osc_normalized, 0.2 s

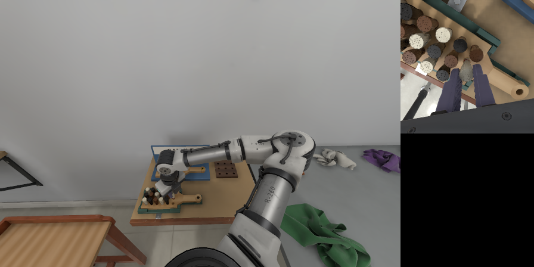R 566 139 79, 6 5 -100, 75 -66 1, 17. Base. Camera 257 4 648, 80 3 -60, 4 -100 0

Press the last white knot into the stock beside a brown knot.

[-0.001, 0.001, -0.066, 0.000, 0.000, 0.000, 1.00, 0.000, 0.000, 0.000]
